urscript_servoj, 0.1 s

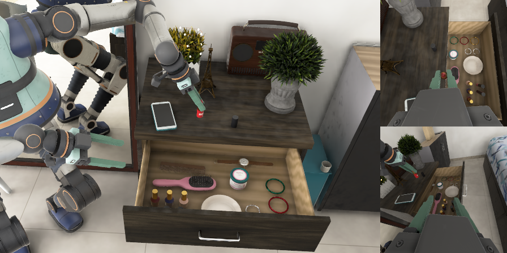R joints 81 20 -92 104 -127 32 -126, 452 149 833, 33 80 -51, 79 -52 -31, 52. L joints 31 84 -32 116 56 -88 82, 412 495 791, 29 40 -87, 80 -60 -1, 15. Torso joints 182. Camera 1044 -212 1572, -51 53 -68, 69 72 5
servoj([1.4189, 0.3482, -1.6001, 1.8183, -2.2167, 0.5635, -2.1968]) # right
rq_move(89) # right
servoj([0.5421, 1.4611, -0.5500, 2.0204, 0.9689, -1.5429, 1.4232]) # left
rq_move(207) # left
set_torso([0.182])

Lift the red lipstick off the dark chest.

servoj([1.3449, 0.3379, -1.6305, 1.7441, -2.2921, 0.3650, -2.3005]) # right
servoj([0.5784, 1.3763, -0.5483, 2.0907, 0.9498, -1.5823, 1.3457]) # left
rq_move(217) # left
